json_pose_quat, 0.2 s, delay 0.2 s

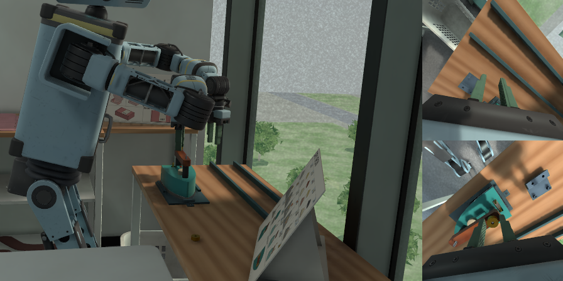R 327 22 950, 1 0 -100, 25 97 0, 30. L 471 208 933, 0 0 -100, 60 -80 0, 28. Base. Camera 160 -1873 1394, 14 97 -21, 99 -13 6
{"right": {"position": [0.327, 0.022, 0.950], "rotation": [0.004, 0.128, 0.992, 0.002], "gripper": 0.030}, "left": {"position": [0.471, 0.208, 0.933], "rotation": [0.001, -0.949, -0.315, 0.000], "gripper": 0.028}, "base": [0.000, 0.000, 0.000]}

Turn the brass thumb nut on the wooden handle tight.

{"right": {"position": [0.327, 0.022, 0.951], "rotation": [0.004, -0.314, 0.949, 0.000]}, "left": {"position": [0.471, 0.209, 0.933]}}
